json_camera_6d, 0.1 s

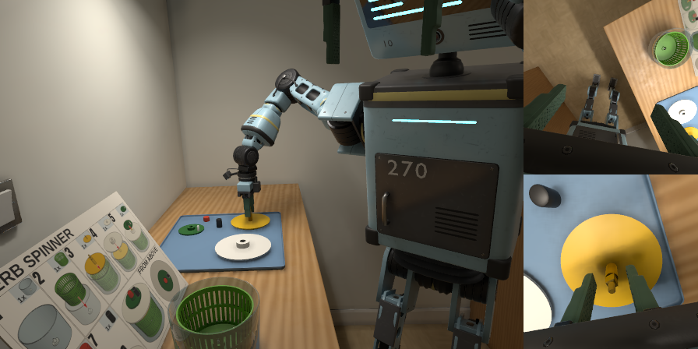R -45 136 1241, 5 97 25, 23 -26 94, 40. L 143 -155 418, 4 97 25, -75 -13 65, 110. Base. Camera 493, -5 -97 -25
{"right": {"position": [-0.045, 0.136, 1.241], "rotation": [-0.972, -0.009, 0.233, 0.227, -0.257, 0.939], "gripper": 0.040}, "left": {"position": [0.143, -0.155, 0.418], "rotation": [-0.658, 0.214, -0.722, -0.752, -0.131, 0.647], "gripper": 0.110}, "base": [0.000, 0.000, 0.000]}

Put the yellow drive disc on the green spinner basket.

{"right": {"position": [-0.045, 0.138, 1.242], "rotation": [-0.972, -0.014, 0.236, 0.232, -0.260, 0.937], "gripper": 0.040}, "left": {"position": [0.143, -0.155, 0.418], "rotation": [-0.658, 0.214, -0.722, -0.752, -0.131, 0.647], "gripper": 0.110}, "base": [0.000, 0.000, 0.000]}
